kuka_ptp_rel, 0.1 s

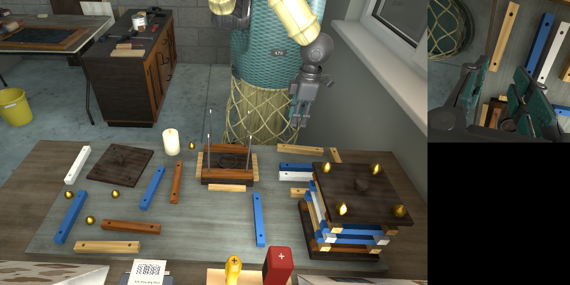R joints 140 8 44 124 -52 -43 -12, 530 51 995, 0 -1 -100, 100 -1 0, 38. Torso joints 642. Base. Camera 1261 -151 1514, -74 -8 -67, -11 99 0

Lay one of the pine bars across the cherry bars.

PTP_REL {A1 -1.33, A2 -1.85, A3 -0.82, A4 -0.21, A5 -1.56, A6 2.14, A7 2.09}
SET_torso({t1 0.9})
